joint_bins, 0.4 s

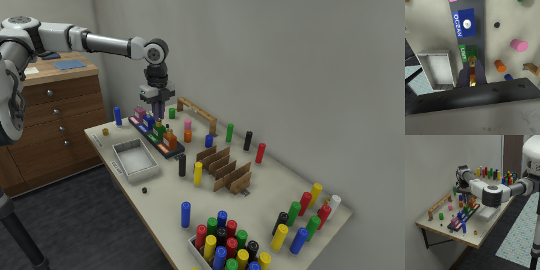R joints -88 100 90 116 81 86 42, 621 215 107, -1 0 -100, 94 34 -1, 12. Torso joints 650. Base. Camera 433 -481 521, 39 73 -56, 90 -43 7

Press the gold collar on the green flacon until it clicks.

126 125 131 129 133 124 128 28 128 128 128 128
